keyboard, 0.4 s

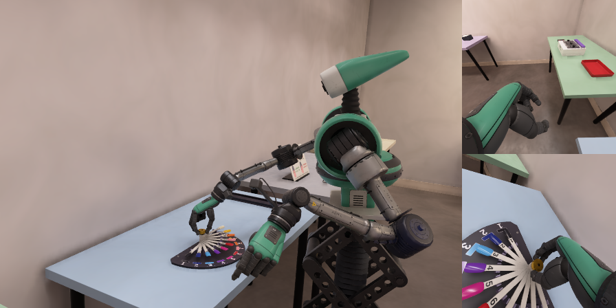R -86 604 1446, 1 100 -1, -99 1 -12, 20, tips 15 30 124, 24 65 126, 6 65 126, -10 42 57, -22 41 51. L 36 457 867, -52 84 13, 22 -2 98, 21, tips 15 -22 124, 15 -72 125, 7 -44 74, -9 -40 66, -21 -39 60. Base. Camera 677, 1 20 98, 100 -4 0

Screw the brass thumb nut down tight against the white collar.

R> a1 r1 e35 j1 x14 thumb -2 -12 3 index 1 6 2 middle 0 7 3
